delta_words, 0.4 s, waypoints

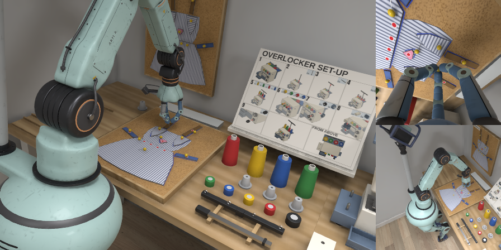R -14 610 1117, 4 100 4, 52 -5 85, 5, tips 0 -10 146, 9 5 147, -10 5 147. Base. Camera 668, 5 49 87, 100 -9 0

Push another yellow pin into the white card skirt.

R left 6 down 1 near 100 tipright 1 close 5t500504498i491495495m510497495 B500500500
